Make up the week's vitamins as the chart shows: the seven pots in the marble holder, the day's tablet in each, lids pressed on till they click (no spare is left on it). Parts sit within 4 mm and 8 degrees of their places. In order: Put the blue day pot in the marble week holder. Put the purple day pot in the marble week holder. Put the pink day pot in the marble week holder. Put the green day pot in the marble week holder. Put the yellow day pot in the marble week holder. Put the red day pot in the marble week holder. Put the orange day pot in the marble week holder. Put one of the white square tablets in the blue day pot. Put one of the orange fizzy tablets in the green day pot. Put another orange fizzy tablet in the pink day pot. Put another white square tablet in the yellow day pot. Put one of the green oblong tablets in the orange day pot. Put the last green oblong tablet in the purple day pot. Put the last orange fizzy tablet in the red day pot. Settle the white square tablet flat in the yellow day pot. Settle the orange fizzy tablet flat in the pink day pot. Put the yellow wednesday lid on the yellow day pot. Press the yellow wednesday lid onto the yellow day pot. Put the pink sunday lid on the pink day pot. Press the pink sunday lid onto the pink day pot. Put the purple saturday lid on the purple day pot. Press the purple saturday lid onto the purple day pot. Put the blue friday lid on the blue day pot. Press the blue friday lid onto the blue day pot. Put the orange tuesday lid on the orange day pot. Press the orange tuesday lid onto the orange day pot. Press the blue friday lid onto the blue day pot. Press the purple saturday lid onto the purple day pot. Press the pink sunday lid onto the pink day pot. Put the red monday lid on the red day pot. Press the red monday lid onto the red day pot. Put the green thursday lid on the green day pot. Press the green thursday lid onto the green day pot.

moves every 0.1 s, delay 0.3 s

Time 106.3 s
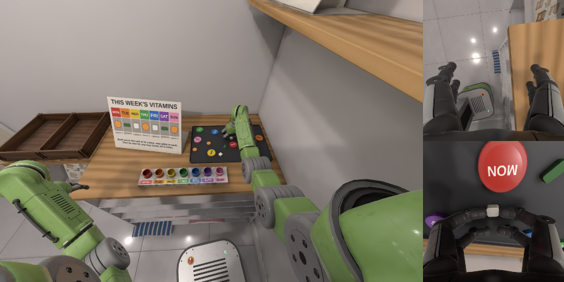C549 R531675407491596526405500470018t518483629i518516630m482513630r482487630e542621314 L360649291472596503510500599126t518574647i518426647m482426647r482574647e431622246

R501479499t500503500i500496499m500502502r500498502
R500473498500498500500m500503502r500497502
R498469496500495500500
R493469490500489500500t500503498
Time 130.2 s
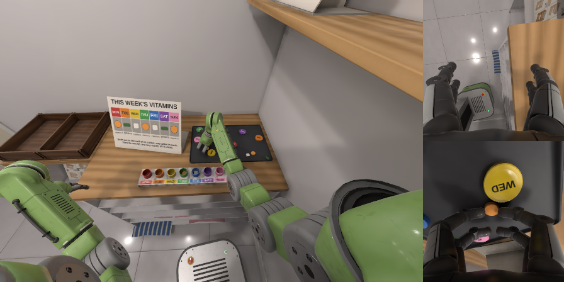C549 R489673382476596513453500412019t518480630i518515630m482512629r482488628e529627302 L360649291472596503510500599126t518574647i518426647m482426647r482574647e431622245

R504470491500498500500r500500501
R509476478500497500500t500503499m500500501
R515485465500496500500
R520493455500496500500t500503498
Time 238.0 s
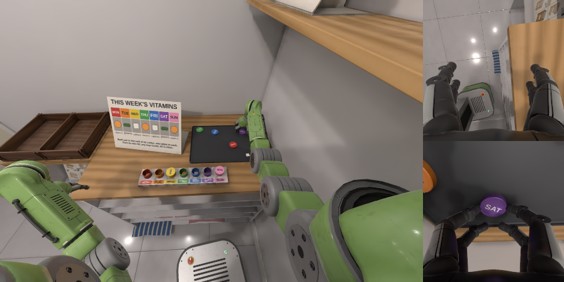C549 R552671419499593536400500497042t519471646i518529646m482515642r482484643e550615319 L360649291472596503510500599126t518574647i518426647m482426647r482574647e431621245

R500476498t500505499i500492499m500509503r500491503
R500472498500498500500t500505499m500508502
R496470495500494500500m500504501
R490472487500488500500m500501500
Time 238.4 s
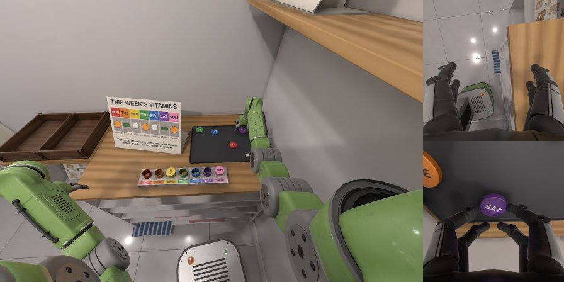C549 R552666418499593536400500497043t519471647i518530647m482516644r482483644e549614319 L360649291472596503510500599126t518574647i518426647m482426647r482574647e431621245

R483479476500484500500t500507499i500490498m500499500r500501500
R475489467499482500500t500508498i500488497m500496499r500503499
R470497460499481500500t500509497i500486496m500495498r500505498
R467500457499481500500t500510497i500485496m500494498r500506498
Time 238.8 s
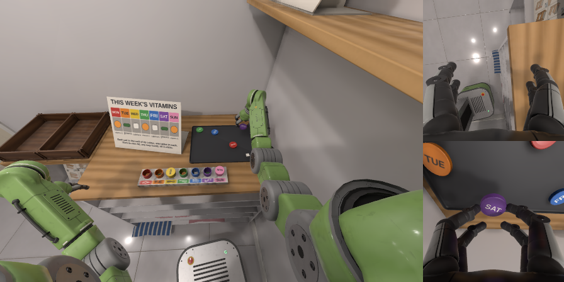C549 R549654415495593536401500485043t519471647i518530647m482521645r482478645e549614318 L360649291472596503510500599126t518574647i518426647m482426647r482574647e431621245

R467500456499481500500t500511497i500483495m500495498r500506498
R467500456499481500500t500513497i500482495m500495499r500506499
R468501457499481500500r500504499
R468501457499481500500t500512497r500501500
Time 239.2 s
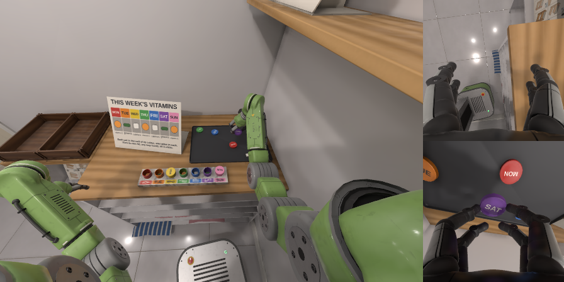C549 R537652399486593533408500460042t519471646i518529647m482516643r482483643e547623308 L360649291472596503510500599126t518574647i518426647m482426647r482574647e431621245

R468501456499481501500t500511497i500484496m500501500r500498500
R468501455499481501500t500509498i500486497m500503501r500496501
R468500456499480500500i500488497m500505501r500495501
R468500456499480500500t500508498
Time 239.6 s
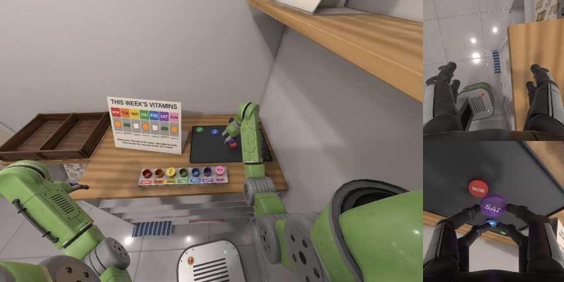C549 R523652381478593529422501437042t519471646i518529646m482512642r482487643e543630297 L360649291472596503510500599126t518574647i518426647m482426647r482574647e431621245

R468500456499481500500t500509498i500487497m500502501r500499501
R468501455499481500500t500511497i500485496m500498499r500502499
R469501457499481501500t500512497i500482495m500495499r500505499
R471503459499482501500m500496499
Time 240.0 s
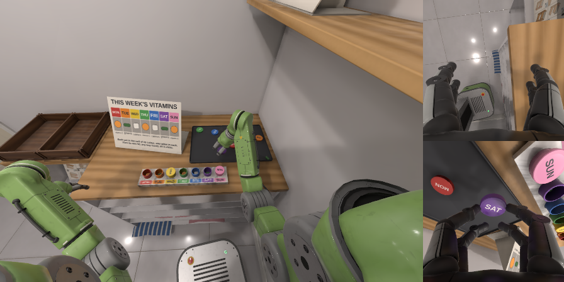C549 R510652363471593521443501418043t519471646i518529647m482516643r482483644e540633286 L360649291472596503510500599126t518574647i518426647m482426647r482574647e431621246

R475505464499484500500i500483496r500502500
R480508470499486500500t500511497i500484496m500501500r500499500
R487508479499490500500t500508498i500488497m500505501r500495501
R493505489499495501500t500506499i500490498m500507502r500493502
